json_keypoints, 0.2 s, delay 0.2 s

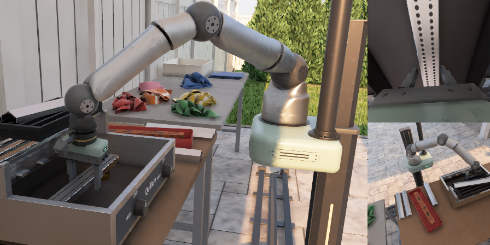R 538 421 37, 8 -17 -98, 100 -2 9, 58. Camera 111 1259 441, 20 -95 -26, -98 -21 3
{"arm": {"points": [527.9, 442.0, 155.2, 499.3, 421.9, 34.1, 576.6, 420.7, 40.8]}}

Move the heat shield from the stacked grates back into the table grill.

{"arm": {"points": [524.1, 441.5, 186.1, 495.5, 421.5, 64.9, 572.8, 420.2, 71.8]}}
